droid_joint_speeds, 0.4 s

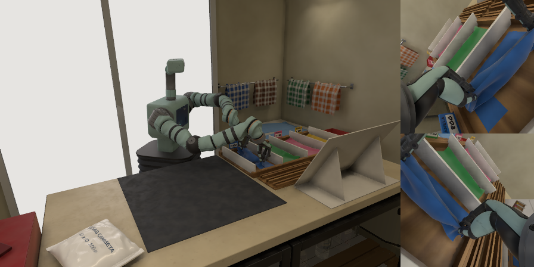R joints 64 41 -20 62 99 -105 5, 623 -273 44, -8 -9 -99, 71 70 -13, 0, tips 12 29 105, 18 39 104, 3 36 104. L joints 109 -1 -86 50 116 -113 147, 504 -139 47, -10 -8 -99, -79 -61 12, 0, tips 13 -28 104, 18 -38 104, 3 -36 105. Torso joints 303. Base. Camera 753 -1522 589, -32 90 -31, 94 32 -5

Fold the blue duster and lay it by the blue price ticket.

[-0.03, 0.02, 0.01, 0.03, 0.02, -0.02, 0.01, 0.99, 0.000, 0.000, 0.000, 0.000, 0.000, 0.000, 0.000, 0.000, 0.000, -0.01, -0.04, 0.01, -0.01, 0.01, 0.01, 0.02, 1.00, 0.000, 0.000, 0.000, 0.000, 0.000, 0.000, 0.000, 0.000, 0.000, 0.000, 0.000, 0.000, 0.000]
